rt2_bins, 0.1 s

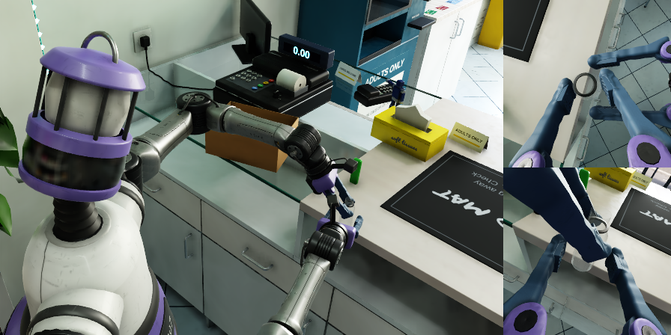R 579 321 58, 43 85 -31, 89 -45 0, 54. L 583 338 83, 59 -18 -79, -29 -96 0, 34. Camera 274 -612 877, 6 81 -58, 100 -4 4

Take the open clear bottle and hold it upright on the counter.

0 129 129 127 128 128 128 117 128 128 128 128 128 128 178
